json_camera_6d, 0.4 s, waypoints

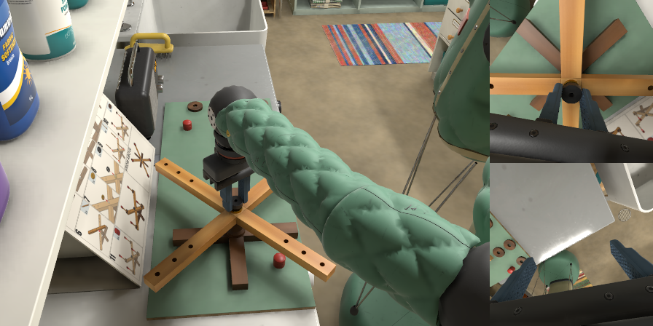R -8 -537 1376, 0 75 66, 24 -64 73, 110. L -19 72 905, -1 75 66, -80 39 -46, 27. Camera 769, 1 -75 -66
{"right": {"position": [-0.008, -0.537, 1.376], "rotation": [-0.971, -0.159, 0.176, 0.237, -0.639, 0.732], "gripper": 0.110}, "left": {"position": [-0.019, 0.072, 0.905], "rotation": [0.601, 0.529, -0.599, -0.799, 0.389, -0.458], "gripper": 0.027}}

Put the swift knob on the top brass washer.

{"right": {"position": [-0.008, -0.537, 1.375], "rotation": [-0.971, -0.160, 0.176, 0.237, -0.639, 0.732], "gripper": 0.110}, "left": {"position": [-0.019, 0.072, 0.904], "rotation": [0.610, 0.525, -0.593, -0.792, 0.396, -0.465], "gripper": 0.039}}
